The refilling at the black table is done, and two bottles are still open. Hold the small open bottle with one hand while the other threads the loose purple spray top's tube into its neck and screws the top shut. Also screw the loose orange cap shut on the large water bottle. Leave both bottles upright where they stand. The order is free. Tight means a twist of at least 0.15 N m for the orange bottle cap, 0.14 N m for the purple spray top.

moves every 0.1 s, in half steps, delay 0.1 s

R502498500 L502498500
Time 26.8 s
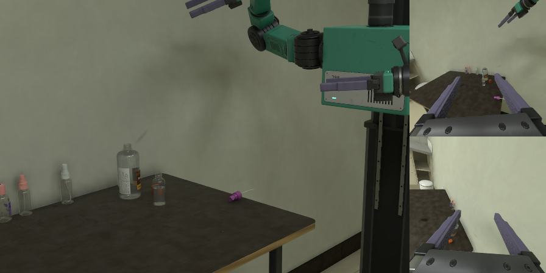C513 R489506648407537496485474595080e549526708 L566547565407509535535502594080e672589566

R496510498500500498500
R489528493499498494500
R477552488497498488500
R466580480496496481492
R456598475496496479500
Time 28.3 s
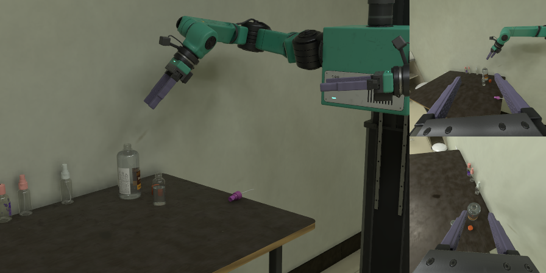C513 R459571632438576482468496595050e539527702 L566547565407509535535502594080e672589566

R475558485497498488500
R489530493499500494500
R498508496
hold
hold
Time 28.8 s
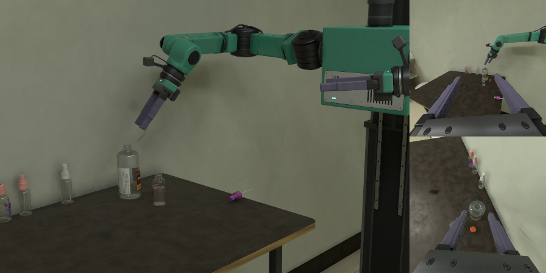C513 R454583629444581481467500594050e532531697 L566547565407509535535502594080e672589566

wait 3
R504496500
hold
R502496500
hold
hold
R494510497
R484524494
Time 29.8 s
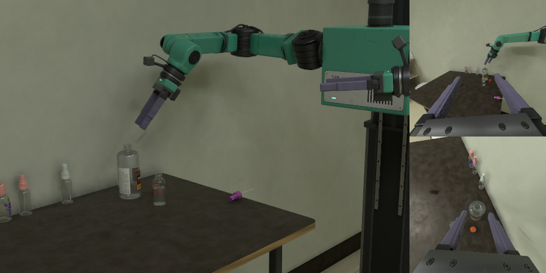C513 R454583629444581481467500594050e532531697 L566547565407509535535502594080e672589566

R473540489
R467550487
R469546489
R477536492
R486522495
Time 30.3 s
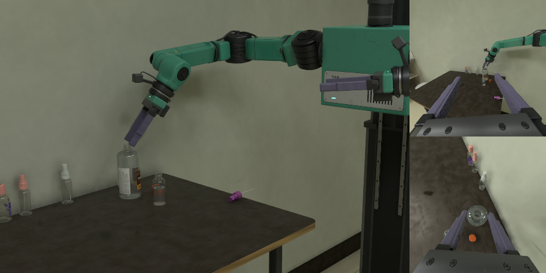C513 R445595626445581481467500594050e526535691 L566547565407509535535502594080e672589566

R492510497
R498504500
R500500500
hold
R502496500498500500492
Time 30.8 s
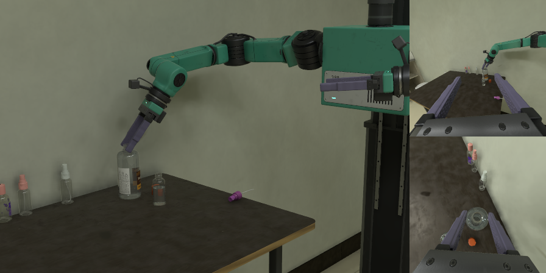C513 R444598625444581481467500594050e525537689 L566547565407509535535502594080e672589566

hold
hold
R502498500500500500492
hold
R504498500500500500492
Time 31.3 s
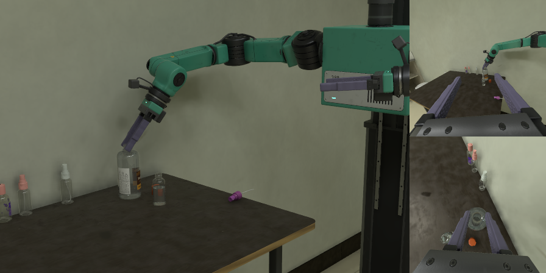C513 R443597625445581480467500594036e525537689 L566547565407509535535502594080e672589566

hold
R502498500500500500492
hold
R502498500502500500492
hold
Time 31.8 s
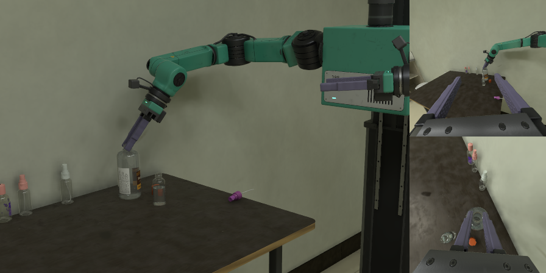C513 R444598625445581481467500594022e525537689 L566547565407509535535502594080e672589566

hold
hold
hold
R502488500
R502474500
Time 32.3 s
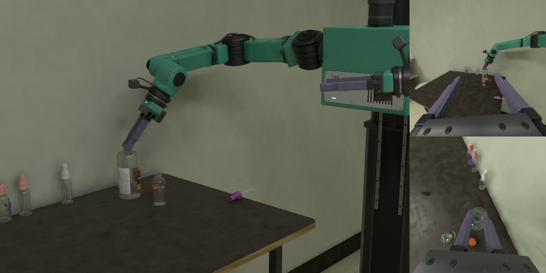C513 R444598625445581481467500594022e525537689 L566547565407509535535502594080e672589566

R506448497
R515426495
R525408490498500502500
R536406486
R552426481
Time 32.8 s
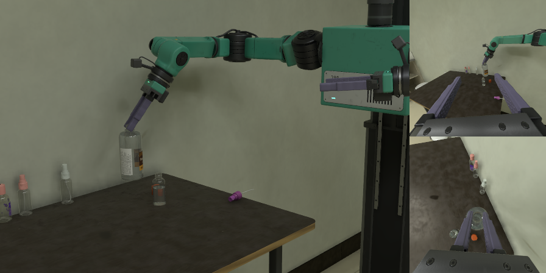C513 R447581624445581481467500594022e526534691 L566547565407509535535502594080e672589566

R569450473
R586474464
R600490462
R605498460
R600502462
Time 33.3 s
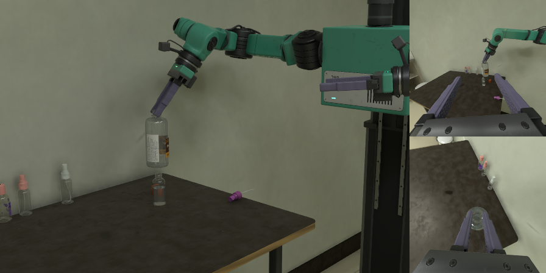C513 R468572616444581481467500594022e528532693 L566547565407509535535502594080e672589566

R588520467
R573542471
R554568479
R535586487
R523580492
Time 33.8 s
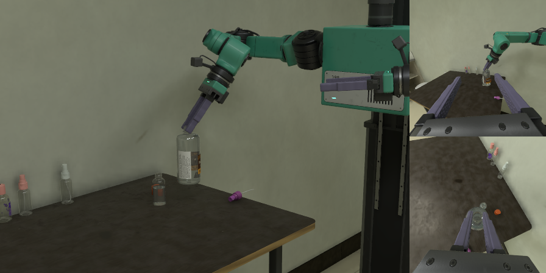C513 R487584608444581481467500595022e527533692 L566547565407509535535502594080e672589566

R515562495
R508538501
R506520501500498500524
hold
hold
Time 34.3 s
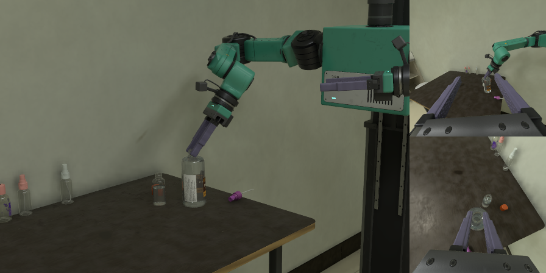C513 R489597607445581480467500594040e525536690 L566547565407509535535502594080e672589566

hold
hold
hold
hold
R508488505 L487510505
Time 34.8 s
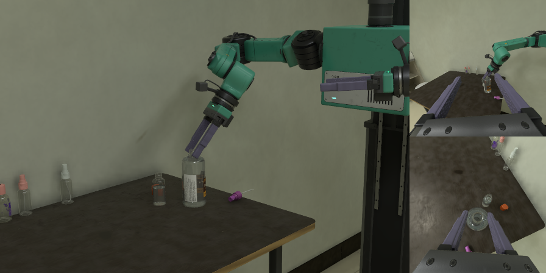C513 R489598607445581480466500594046e525536690 L566547565407509535535502594080e672589566

R517478508 L469526509500498498500
R526468519506494499500 L444544512500498496500
R531466535514484497500 L426558517498496496500
R530486561527464493500 L418566520498496496500
R522510583537446488500 L415570522499496494500e447520509
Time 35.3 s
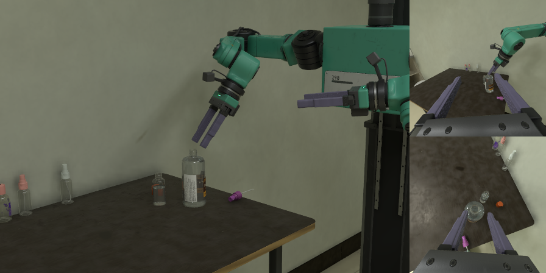C513 R495591613448583481458494590046e529532694 L552558568406511533533501594080e667591565

R504526581542436486500 L415572526499496494500e442520514
R481534566542430484500 L417570528499496494500e442516516
R454542542540426482500 L420572532499496494500e447514523
R432548519536424480500 L426572541499496494500e453510529
R419552508530422479500 L432572553499496494500e458508534
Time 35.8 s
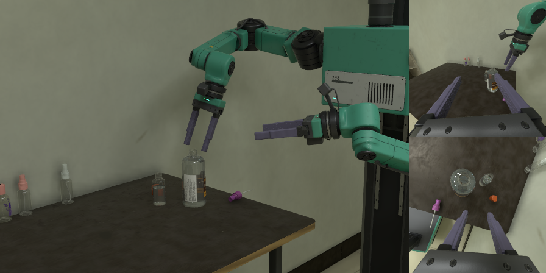C513 R490600630471595490412478541046e537526701 L529578576406516530530501595080e652596569

R413550503526422481500 L439570562499496494500e460506540
R414548499522422480500 L445568569499496494500e462506542
R420546498518426480500 L447568571e460502542
R438534498512442485500 L447570569498496496500e458498538
R462520498507462491500 L451566565499496494500e456494534
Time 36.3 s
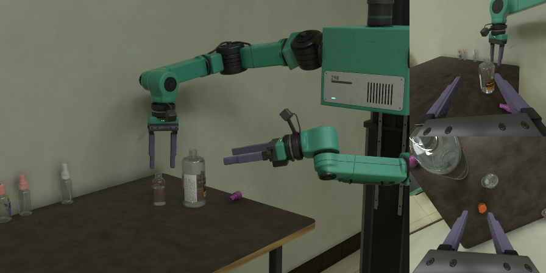C513 R467614630497600498405497470046e521542683 L512597594406521527527500596080e641597579

R484508500504482496500 L465548553
R496500500 L476532536500498498500
L490516517
R502496498500500502500
hold
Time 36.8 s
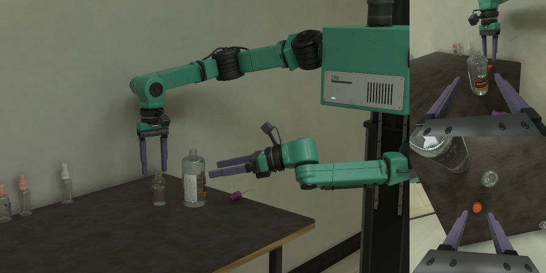C513 R463617630500600500409500459046e518546675 L504607604406524524525500597080e633596584

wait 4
L504496498
hold
hold
L502498500
hold
Le497500490
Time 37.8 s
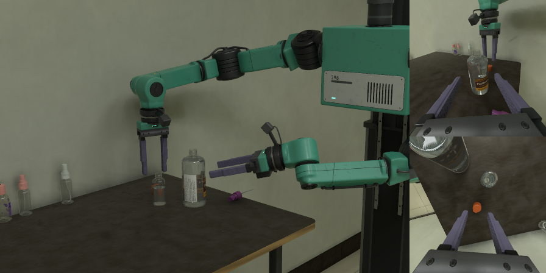C513 R463616630500600500409500459046e518546675 L504607604406524524525500597080e633596585

Le493500465
Le491498449
Le491496449
R502498500 L502498500e489494453
R504508502 L485502507e473490469
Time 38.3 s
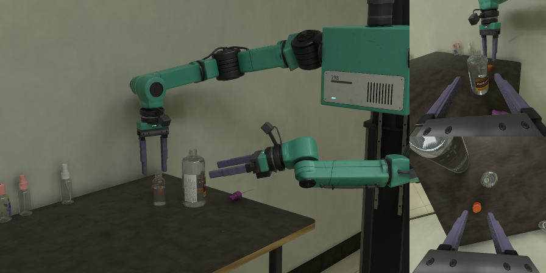C513 R463616630500600500409500459046e518546675 L504607604406524524525500597080e632596576

R506522503 L462508514e453486489
R504538500 L448510517e440480496
R504546498 L444512516
R504544500 L448512515
R504534500 L454510513
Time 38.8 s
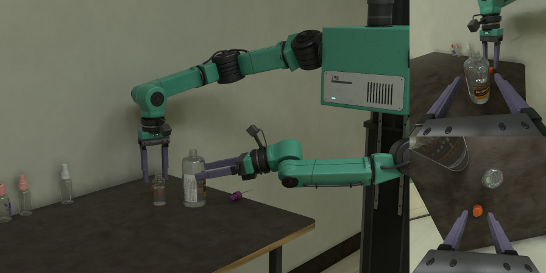C513 R463624630500600500409500459046e518548674 L494610607406524524525500597080e619591571

R504524500 L467508509
R502514500 L481504504
R504506500 L492500501
hold
R502498500
